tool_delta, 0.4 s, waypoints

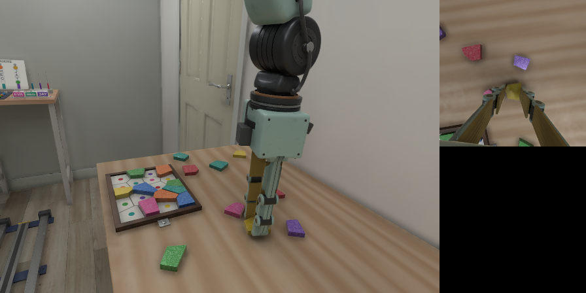R 103 321 420, 0 100 0, 18 0 -98, 42. Camera 356, 3 37 93, 100 -7 0

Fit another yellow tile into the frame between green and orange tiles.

R490490465500500482498
